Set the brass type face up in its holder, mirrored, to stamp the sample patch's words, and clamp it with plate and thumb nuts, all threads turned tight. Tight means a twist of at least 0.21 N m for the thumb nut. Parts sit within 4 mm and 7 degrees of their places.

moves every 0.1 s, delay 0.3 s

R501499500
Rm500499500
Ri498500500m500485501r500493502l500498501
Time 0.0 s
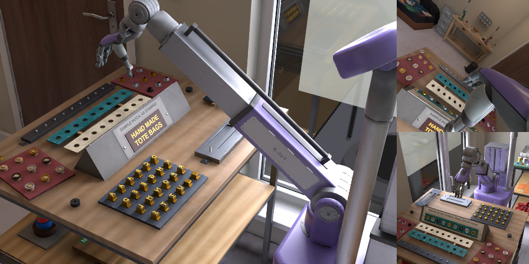C534 R442683603500600500414500551093t515490622i521603619m504605623r487605619l472601598e486649584

Ri496500500m500461494r500464501l501481507
Ri495500500m501443477r501442485l504457503
Rm502450466r503440464l509440481
Rm502472471r504464462l509453467
Rm501490485r503485473
Rm501497494r501497492l502496488
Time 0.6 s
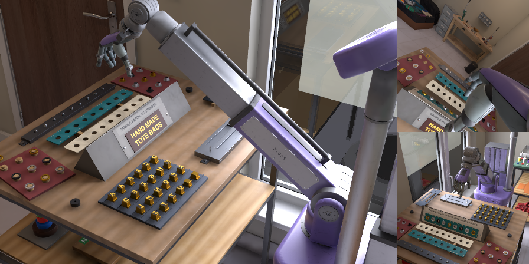C534 R442683603500600500414500551070t515490622i516603619m505547603r489546606l475556601e486649584

Rr500499494l502499494
R502500497t500504500i500497501l501499497
R502502491t500508500i499494502
R502505479t500510500i499491502
R502509465t500510500i500490503
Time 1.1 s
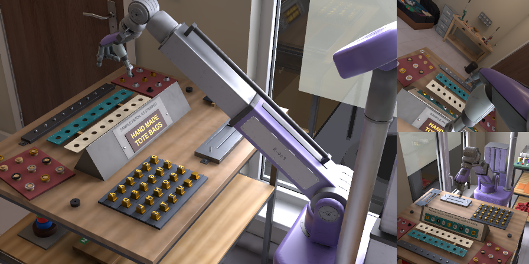C534 R442684602500600500414500551063t515491622i516603619m507536587r491532579l481533571e486649584

R503512455t500510500i500491502
R504513450t500511500i500493501
R504513450t500510500i500493501
R503512453499501500500t500507500i500491501
R502509463t500506500i500490501
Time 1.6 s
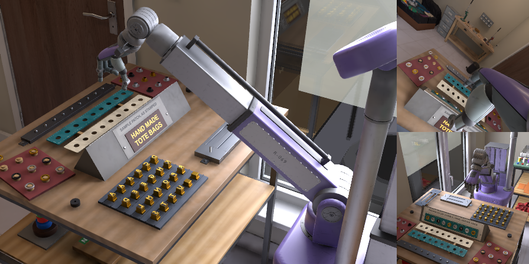C534 R443689583500600501414500551040t515507622i515589622m507536587r491532578l481532571e488654567

R502506476t500504500i500489500
R502503488t500505500
Rt500505500i500495500
Rt500507500i500495500
Rt500507500
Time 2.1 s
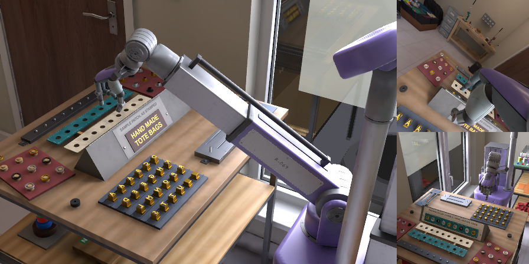C534 R443694566500600500415500552022t515518622i515573623m507536587r491532578l481532571e489659552

R501499500t500499499i500495499
Rt501508497i501487498m500499498r500499497l501500498
Rt500501500i499500500m499500500r500500499l501500500
R502498501t500501500i500502500
Rt500510498i501492498m500500498r500499498l501500499
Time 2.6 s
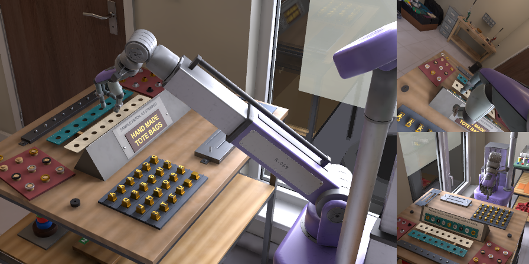C534 R443694565500600500415500552008t516526621i516562622m507536586r491531577l482532569e489659552

Rt500501500i500503500m500501500r500500501l500500501
Rr500500501
Rr500500501
Rt500498501m500500501 B498500500
B490500500
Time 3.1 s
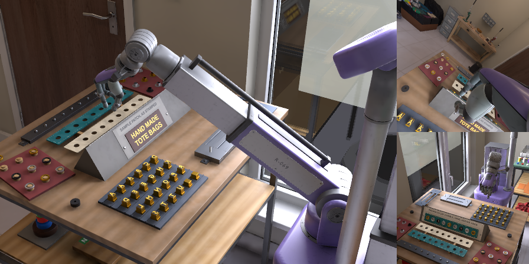C534 R443694566500600500415500552007t515528621i516566622m506537586r491531578l481532570e489658552

B475500500
B460500500
B451500500
B450501500
B455501500
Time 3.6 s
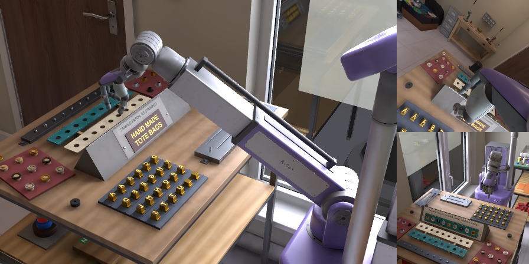C534 R455693559500600500415500552011t515526622i515568623m506537587r491531578l481532571e498658547

B467500500
B484500500
R499501503
hold
hold
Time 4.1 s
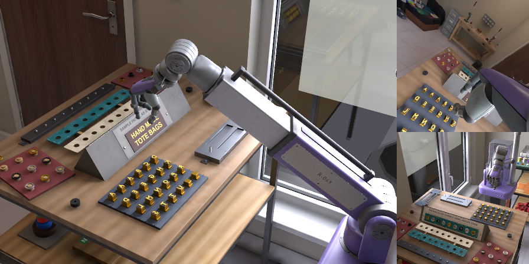C534 R470693550500600500415500552011t515526622i515568623m506537587r491531578l481532571e515658536

hold
hold
hold
R501500501
R501504501e500505500
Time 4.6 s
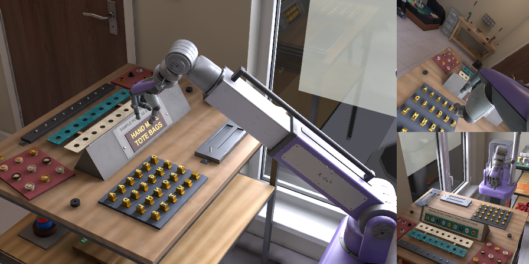C534 R469694550500600500415500552011t515526622i515568623m506537587r491531578l481532571e515659536

R501512501e501512500
R501519501e500520500
R501524501e500525500
R502528500e501529500
R502528500e501529500
R501524501e500525500
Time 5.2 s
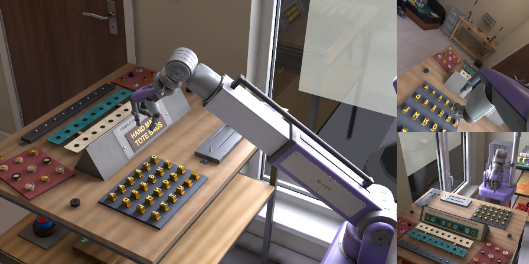C534 R469702550500600500415500552011t515526622i515568623m506537587r491531578l481532571e515667536

R501522501e500523500
R501522501e500523500
R501520501e500521500
R501514501e500516500
R501506500
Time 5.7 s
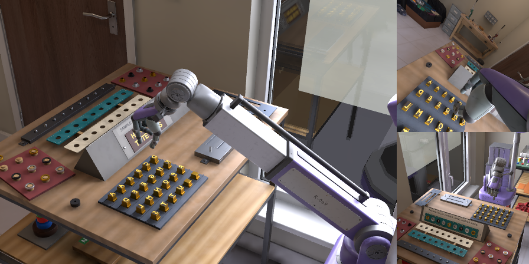C534 R469716550500600500415500552011t515526622i515568623m506537587r491531578l481532571e515681536

hold
hold
hold
hold
R501506501
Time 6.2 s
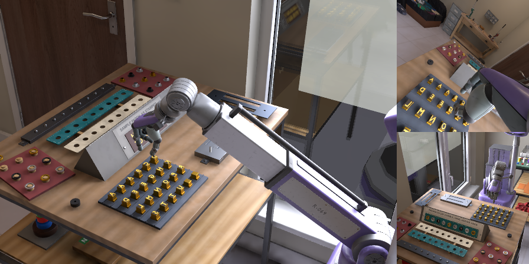C534 R469720550500600500415500552011t515526622i515568623m506537587r491531578l481532571e515685536

R500514501
R498527501
R496538500
R495544500
R495543500
R497532500500499501500
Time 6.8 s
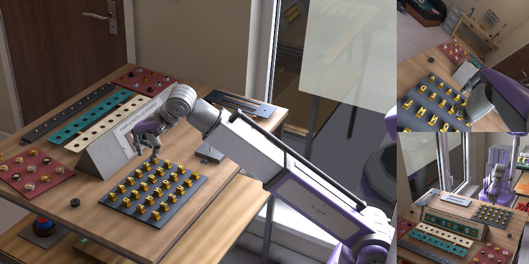C534 R468728550500600500415500552011t515526622i515568623m506537587r491531578l481532571e514695536

R499520500
R500508501500500500500
hold
hold
hold
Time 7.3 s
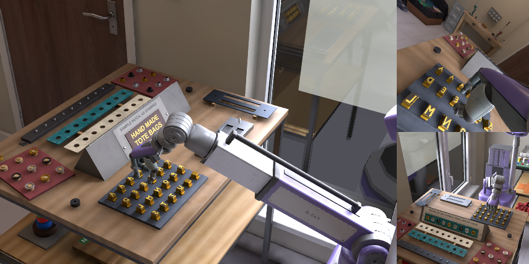C534 R466746550500600500414500551011t515526622i515568623m506537587r491531578l481532571e514708536

R501504500
R501509500t500502500i500502500
R501511500t500505500i500499500
R501510500t500505500i500499500
R501506500t500505500
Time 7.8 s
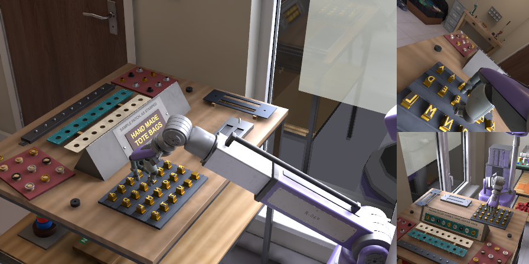C534 R466748550500600500414500551011t515527622i515569623m506537587r491531578l481532571e514710536

Rt500504500i500499500
Rt500504500
Rt500504500i500499500
Rt500504500i500499500
Rt500499500i500499500
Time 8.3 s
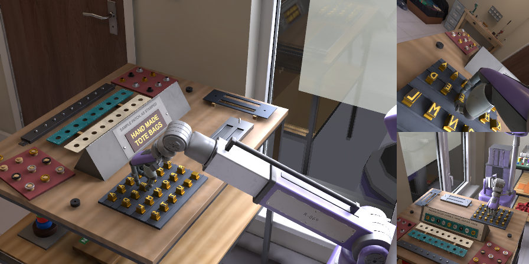C534 R466751550500600500414500551003t515534622i516567623m506537587r491531578l481532571e514712536

Ri500498500
hold
Ri500497500
Ri500496500
Ri500499500
Rt500506498i500496499m500499499r500500499l501500499
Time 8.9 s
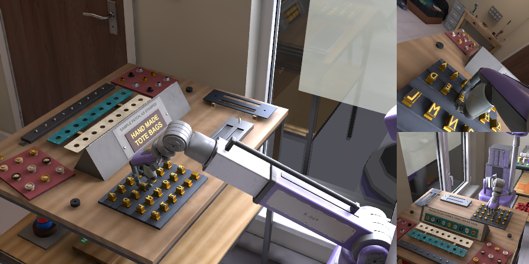C534 R466751550500600500414500552002t515533622i516565623m506537587r491531578l481532571e514712536

Rt501511496i501491498m500498496r500499496l502500497
Rt501515495i502487497l502499496
Rt501513495i502487497m501498496r500499496l502499496
R501498501m501498496r500499496l502499496
R502493501m500498496r500499496l501499496
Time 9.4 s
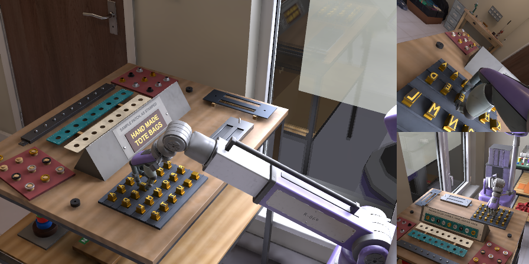C534 R466751550500600500414500552000t515535622i516563622m506535584r491531576l482532568e514712536

R502487502m500499496r500499496l501499496
R505479505m500499496r500499496l501500496
R508475509m500499496r500499496
R514476516m500499496r500499496l500500498
R520483522499500499500m500499496r500499496l500500498
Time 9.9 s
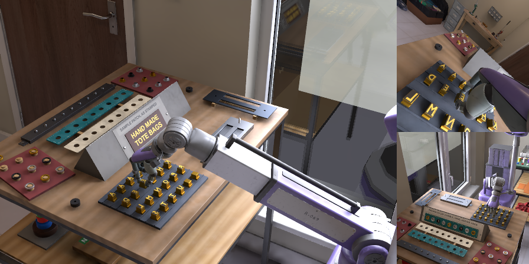C534 R467745551500600500414500552000t515536621i516563622m507533577r492529570l484530560e514708537

R526489529499500498500
R531495535499500497500m500500497r500500497l500501499
R534498539498500497500
R535499540498500497500
R535499541499500497500m500501498r500501497
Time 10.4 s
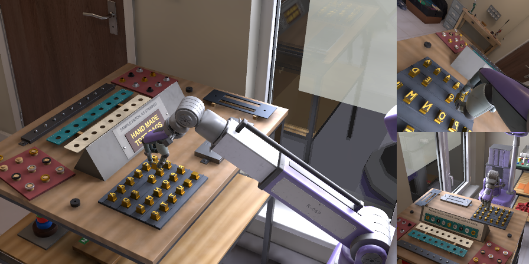C534 R480738565503600498414504551000t515536621i516563622m507532572r492528566l483531557e523701548

R535499541499500496500
R536499541498500496500
R536499541498500497500
R535500541499500497500
R535501540499500497500
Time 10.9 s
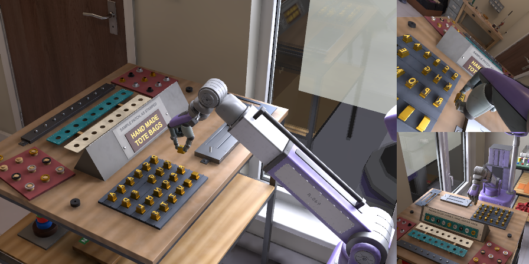C534 R497738584508600494414510551000t515536621i516563622m507533570r492529564l483531557e537700567

R531504535
R527507530
R517510519
R508510509t502511496
R503507503
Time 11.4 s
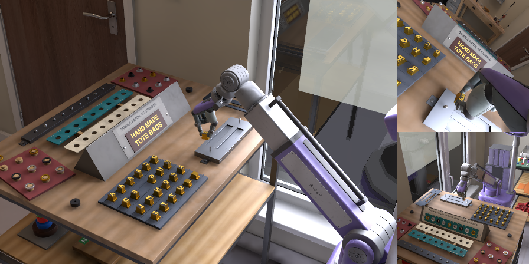C534 R515741604511599492415513551000t515536621i516563622m507533570r492529564l483531557e550701584

hold
hold
hold
hold
R500503499501501500500
R500506499502501500500
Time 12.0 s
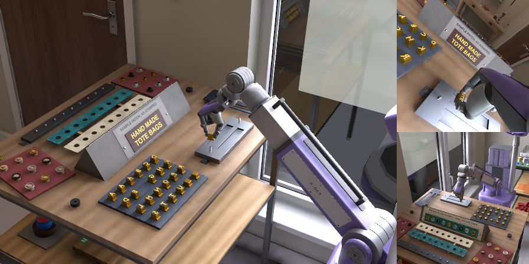C534 R516743606511599493415514551000t515535621i516563622m507533570r492529564l483531557e552704585

R500508499
R500509499
R501508500
R501506500500500501500
R499503500
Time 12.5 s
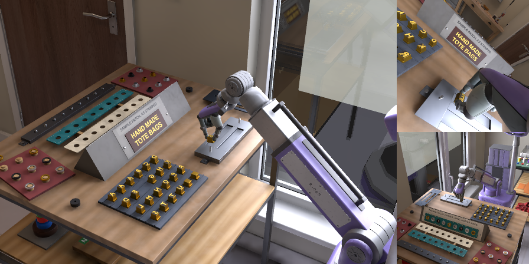C534 R516748605512599494415513552000t515535621i516563622m507533570r492529564l483531557e552707584

R498501500501500501500
R500501499502500503500
R502502498504500506500
R503502498505500508500
R504502498504500508500
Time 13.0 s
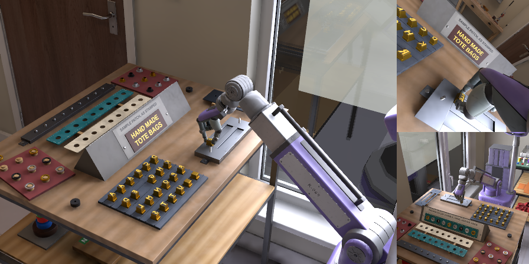C534 R515749605509599496415510552000t515535621i516563622m507533570r492529564l483531557e553710583

R503501499503500505500
R501501500501500502500
hold
hold
Rt501506499i501493499r500500499
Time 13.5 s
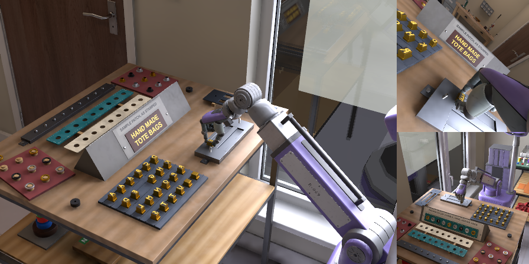C534 R516750605499600502415498552000t515536621i516563622m507533570r492529564l483531557e558714579

R501501500t500501500i500501500r500500501l501500500
Rt500499500r499500500l500500499
R500500500r500500499l499500500
R500494500t500498500i500500499r500500499l500500501
R499488499t500498500i500501500l500500501
R495482497t500496500i500503500
R489479494t500495500i500503500m500500503r500500503l500500502
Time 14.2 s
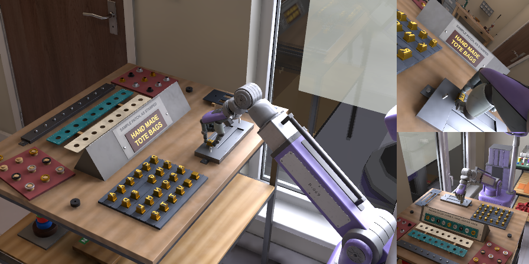C534 R516749605499600502415498552000t515534622i515565623m507533570r492529564l482531556e558713579

R481482491t500495500m500500506l501499506
R474486487t500496500m500502511r499501509l501499508
R467492484499500500500m500502507l500501506
R460496481m500501503r500501505l500501504
R455499478499500500500m499502506r500501503l500501502
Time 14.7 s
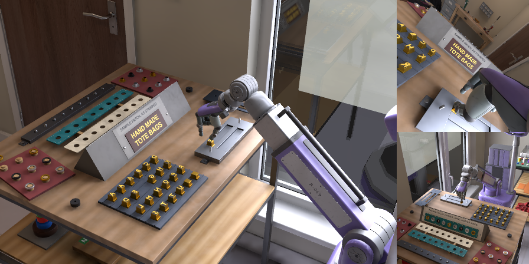C534 R509741601499600502415498552007t515528621i515568623m507533575r492529568l483530560e551705577

R453500476m499502506r500501503l500501502
R454501477499499500500m500502505r500501503l500501505
R456502478r500501502l500501505
R464506482m500500501
R474510487
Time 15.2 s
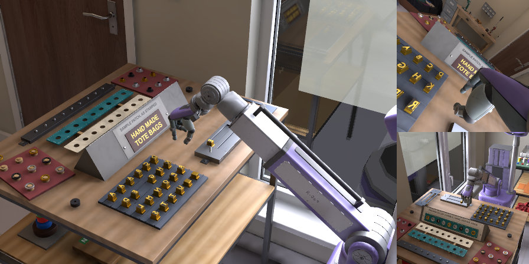C534 R486740591500600501415500552010t515527621i515568623m506536585r491530576l482532566e529703569

R485512493
R494512496
R499506499
hold
hold
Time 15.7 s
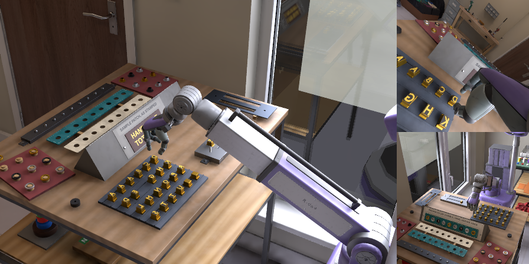C534 R471745583500600500414500551010t515527621i515568623m506536587r492531578l482532570e517707564

hold
R502504501
R502509500t500501501i500497500
R501511500t500504500i500494499
R501510500t500504500i500494499
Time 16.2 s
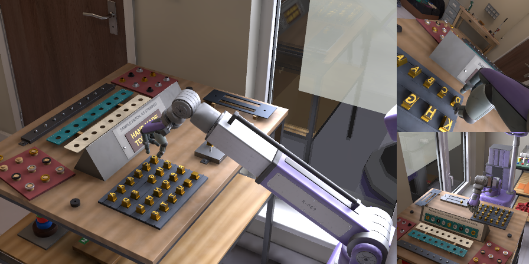C534 R471746583500600500414500551010t515527621i515568623m506536587r492531578l482532570e517708564

R501506501t500505500i500497500
Rt500504500i500501500
Rt500504500i500501500
Rt500499500i501497500
Ri500497500
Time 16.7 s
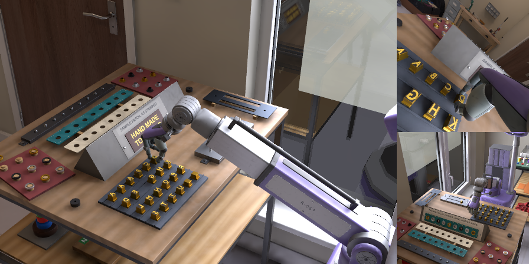C534 R471751583500600500414500551003t515532622i516564622m506536587r492531578l482532570e518712564

Rt500504499i500499500r500500499
Rt501511497i501494499m500499496r500499496l501500497
Rt501515495i501490497m500498496l501499496
R501498500t501512495i501489497m500498496r500499496
R501494500t501513496i502486497m500498496r500499496l501499496
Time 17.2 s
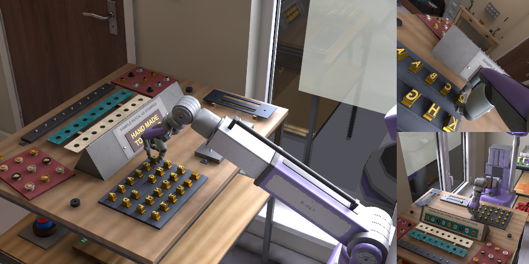C534 R471751583500600500414500551001t515533622i516563622m506536586r492531578l482532569e518712564

R502488501m500498496r500499496l501500496
R505481502m501499496r500499496l501500496
R508477504t502514495i502488497m501499496r500499496l501500496
R513478507499500499500t502515495m500499496r500499496l501500496
R518482511499500498500m500499496r500499496
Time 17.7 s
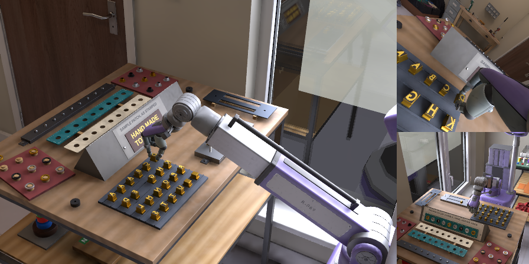C534 R472747583500600500414500551000t515533622i516561622m506533579r492530572l483531562e518708564

R524487514499500498500m500499496r500499496l500500497
R529492517499500498500
R536496520498500497500m500500497r500500497
R540498524498500496500
R543498526498500495500
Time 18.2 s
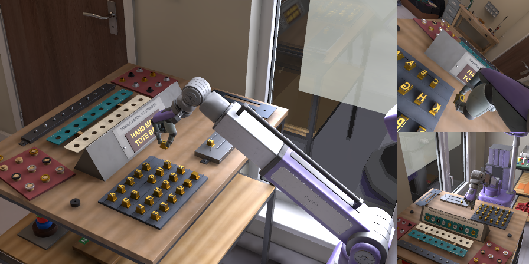C534 R482739589503600498414503551000t515533622i516561622m507532573r492528566l483531557e526701570

R544499526498500495500m500501498r500501498
R545500525497500496500
R543502524498500496500
R536504521499500497500
R528507516
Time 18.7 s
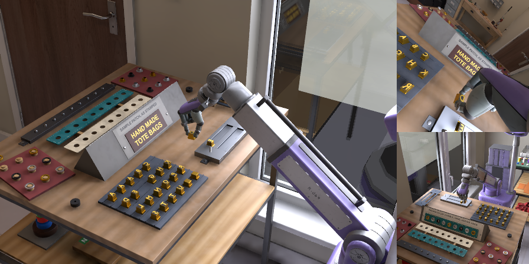C534 R507739603510599493415512551000t515533622i516561622m507533570r492529565l483531556e543700582

R518510510
R508510505
R503506501
R501501500
hold
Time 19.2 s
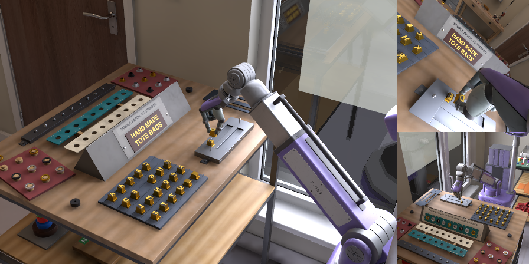C534 R518743609512599493415514551000t515533622i516561622m507533570r492529564l483531556e553703588

hold
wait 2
R500503500501501501500
R499507500
R499509500t503516494i501489497
R500509501
